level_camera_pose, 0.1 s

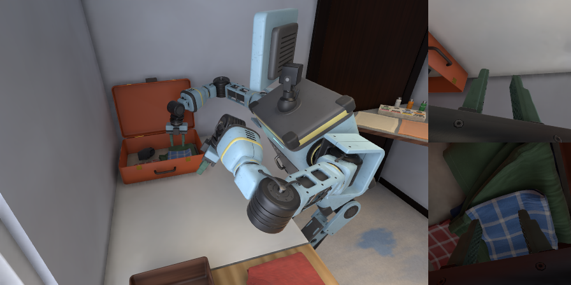R -225 671 1153, -6 100 -2, 100 7 3, 50. L -64 525 720, -52 85 12, -23 0 -97, 30. Base. Camera 773, -2 50 86, 100 3 0
R444668538494600498600507503050 L484631430448585512477500403030 B500500500

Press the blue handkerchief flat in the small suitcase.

R446667538494600498599506488053
